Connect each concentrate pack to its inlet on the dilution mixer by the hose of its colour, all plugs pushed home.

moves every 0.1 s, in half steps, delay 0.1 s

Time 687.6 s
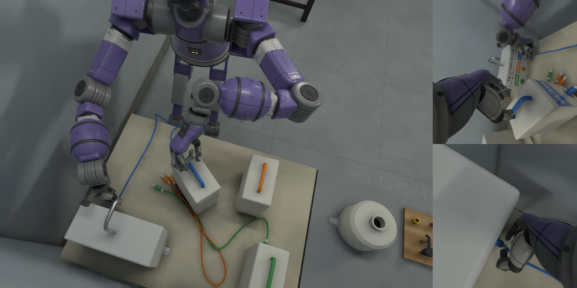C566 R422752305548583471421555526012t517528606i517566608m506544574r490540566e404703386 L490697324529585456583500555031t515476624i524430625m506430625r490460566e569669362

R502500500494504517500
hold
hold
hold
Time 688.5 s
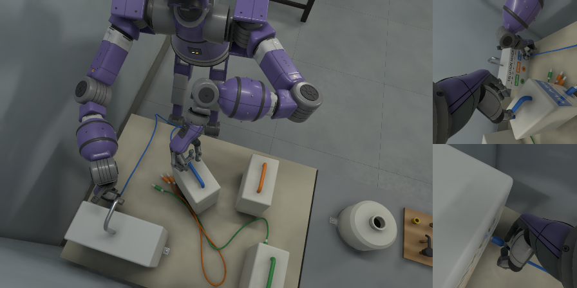C566 R423753304541585468417550526005t517532606i518561608m506544574r490540566e405703386 L490697324529585456583500555031t515476624i524430625m506430625r490460566e569669362

Rt500502500i500495500
Rt500503500i501495500
Rt500503500i501495500
Rt500503500i500497500
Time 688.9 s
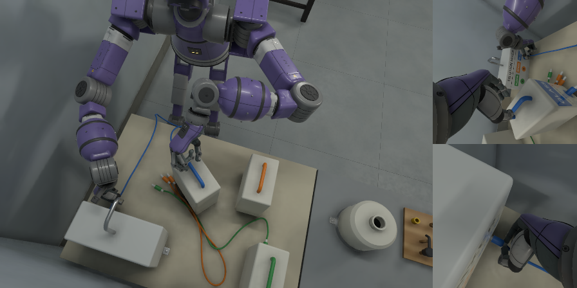C566 R423753305541585468417550526000t517534607i519555609m507544574r490540566e405703386 L490697324529585456583500555031t515476624i524430625m506430625r490460566e569669362

Rt501504498i501495497
R498498500t502515492i503485490m500500497r500500498
R498496502t503523484i505477482r500500497
R496494499t504525482i506476480m500500497
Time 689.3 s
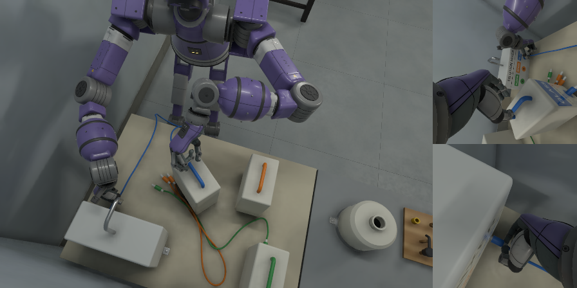C566 R423753305541585468417549526000t518536606i519554608m507544572r490540564e404703386 L490697324529585456583500555031t515476624i524430625m506430625r490460566e569669362

Rt504525482i506476480m500500497r500500497
R499496494502498500500m500500497r500500497
Rt504524483m500500497
R498496491502500498500t504524483m500500497r500500497
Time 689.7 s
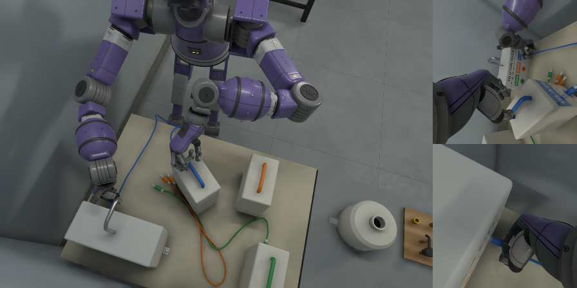C566 R422753305541586469417549526000t517538605i519554608m507544569r490540561e405702385 L490696324529585456583500555031t515476624i524430625m506430625r490460566e569669362

R496498489502500498500m500500497
R497496485i506475480m500500497r500501497
R497496485502500500500
R497496485t505524483i506475479m500501497r500501498
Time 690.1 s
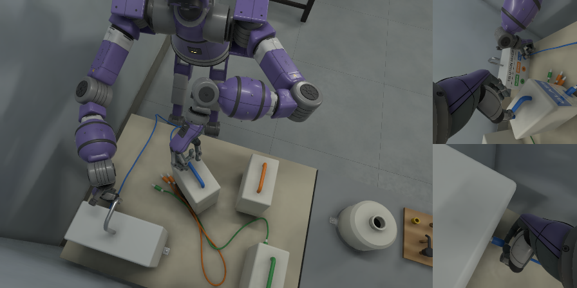C566 R422753304541586471417549528000t516538605i519554608m507544565r490541558e406701384 L490696324529585456583500555031t515476624i524430625m506430625r490460566e569669362

hold
R499496487498498500500
Rt506524483r500501499
hold
R499496485
R498500483
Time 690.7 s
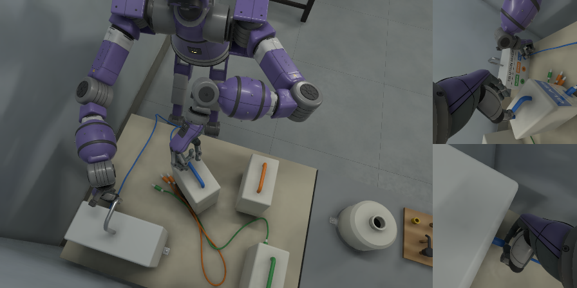C566 R422753304541586471417549528000t515538605i519554608m507545563r490542556e407701384 L490696324529585456583500555031t515476624i524430625m506430625r490460566e569669362

R499502479
hold
hold
hold
